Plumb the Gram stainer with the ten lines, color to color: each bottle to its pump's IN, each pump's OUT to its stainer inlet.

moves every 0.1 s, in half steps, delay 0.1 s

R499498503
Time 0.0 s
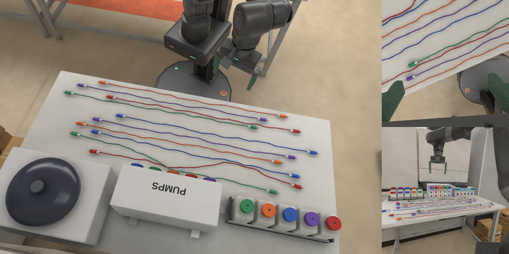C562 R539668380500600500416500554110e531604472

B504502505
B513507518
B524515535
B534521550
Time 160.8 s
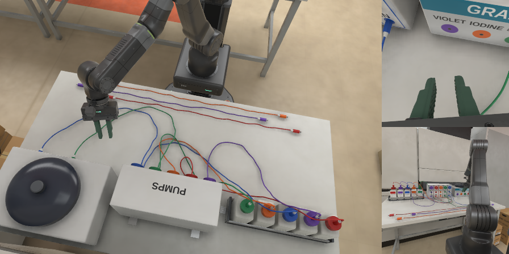C562 R439719354505587451401499488024e499620437

R637496514500472500500
R637496514502472498500
R637496514502472498500
R637496514500472498500
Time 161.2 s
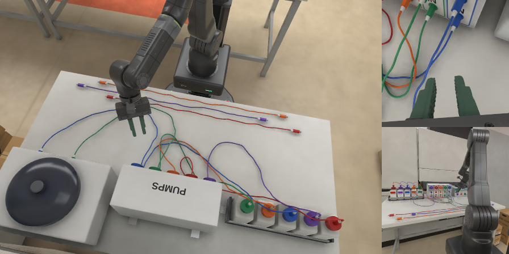C562 R465718357514587453405499470024e509616443

R637496514500472500500
R635496515500472500500
R635496517500472498500
R635496517500474498500
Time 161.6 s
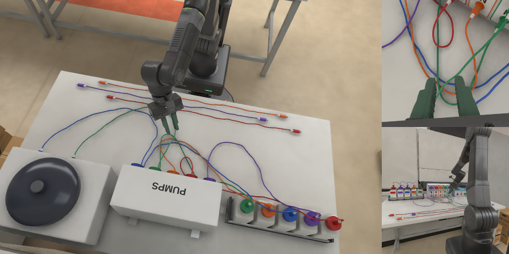C562 R499718360525587458414499449024e522612453

R635496515500474498500
R637496514500472498500
R637496514500472498500
R634496513500472498500
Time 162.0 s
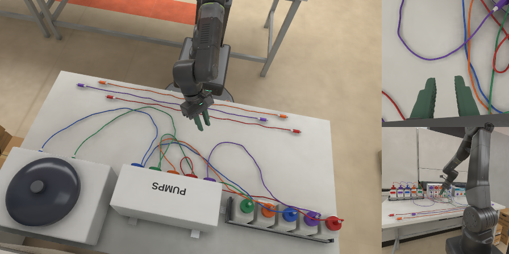C562 R525717363532587462425499434024e527611458

R634496513500472498500
R635496515500474500500
R635496515500474500500
R635498515500472498500
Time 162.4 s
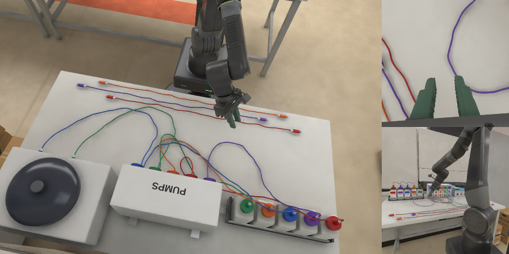C562 R558717367539587471442499419024e533610459

R632504513500472498500
R630510514500472498500
R628524514502474498500
R626536513502474498500
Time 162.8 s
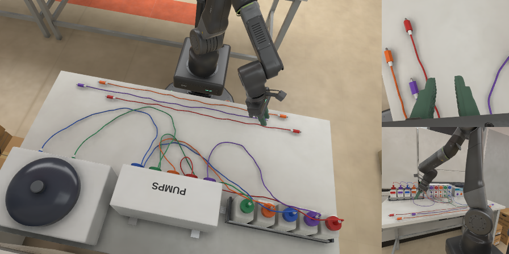C562 R587719371545587480460499408024e540612453

R613542511500476498500
R597540511500478498500
R569530507500484498500
R542520503500490498500
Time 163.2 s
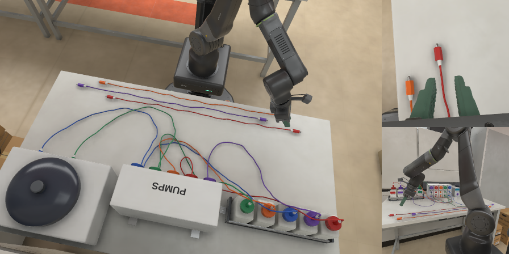C562 R610727373548587488476500403024e552616444

R519508502
hold
hold
hold
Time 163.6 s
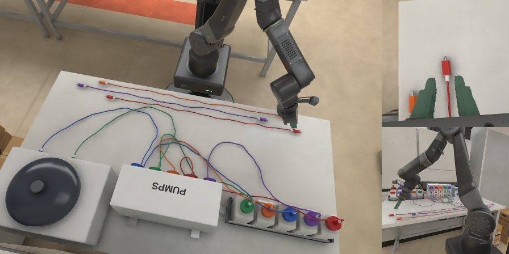C562 R614729374549586489479500402024e553617443

hold
hold
R496498499
hold
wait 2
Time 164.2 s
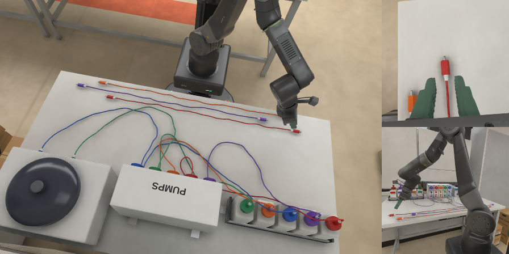C562 R613729373549586489479500402024e553617443

R504508499
R510520498
R518536496500498500500
R523544495
R524542497
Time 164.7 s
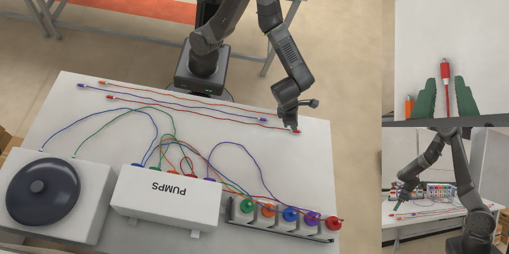C562 R616735372549587490480500402024e558620438

R520532498
R512522499
R506512499
hold
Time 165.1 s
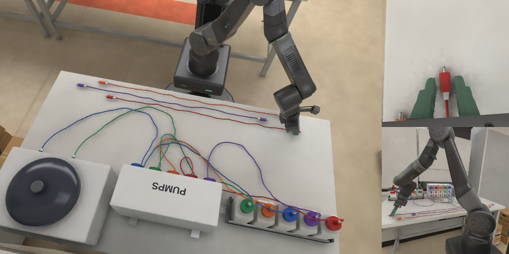C562 R621742372549587490480500402024e562623434

hold
R498498502500500500476
hold
hold
hold
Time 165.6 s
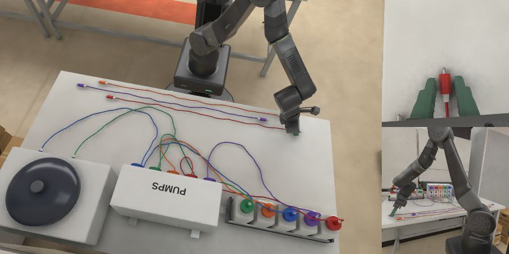C562 R621742372549587490480500402014e562623434

hold
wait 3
R498488500
R496476501
R491458498500502500500
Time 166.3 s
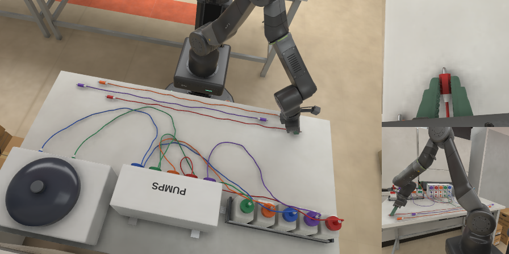C562 R620740372549587490480500402014e561622436

R482442494500508500500
R464426486500516500500
R446420477500524500500
R427418469500534500500
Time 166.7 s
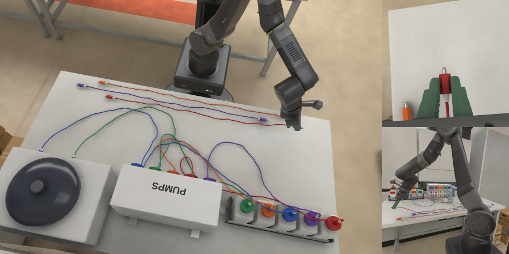C562 R615727369548587486472500404014e555618441

R414422464500540500500
R405434462500542500500
R399448459500542502500
R392468457498542502500
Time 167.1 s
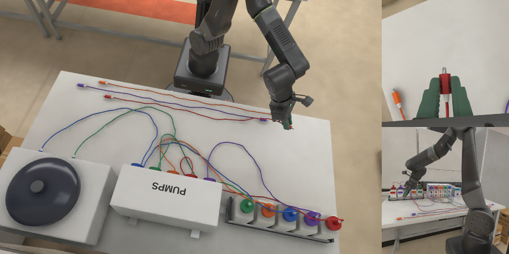C562 R593711360540587471441501419014e542613452

R387484454498542500500
R383496453500542500500
R378504452500542502500
R378508452498542502500
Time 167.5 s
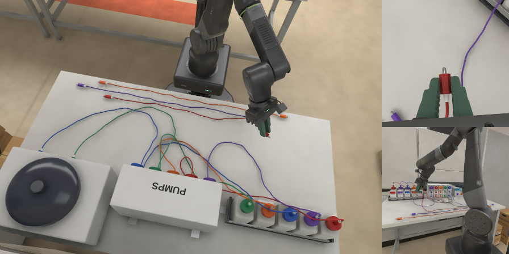C562 R567709349529587460419500442014e537612453

R378506452498542500500
R379506454500544500500
R379506454500544502500
R379508454500542502500
